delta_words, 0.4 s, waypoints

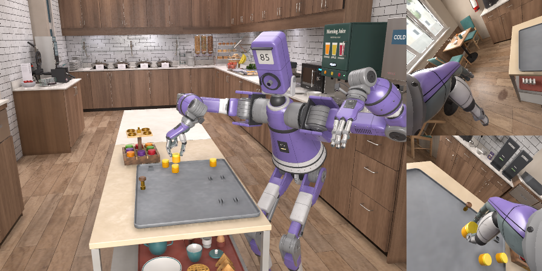R -128 488 1467, 0 100 0, -97 0 -24, 17, tips 16 25 124, 16 69 125, 6 45 63, -11 43 56. L 457 333 1119, 0 100 0, 65 0 76, 96, tips 15 12 123, 21 -106 124, 4 -106 125, -13 -107 122. Base. Camera 632, 0 27 96, 100 2 0

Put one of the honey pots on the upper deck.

R left 70 up 35 away 132 tipaway 0 close 15t502519495i502481495m500499501r500500500 L right 0 tipaway 0 B500500500
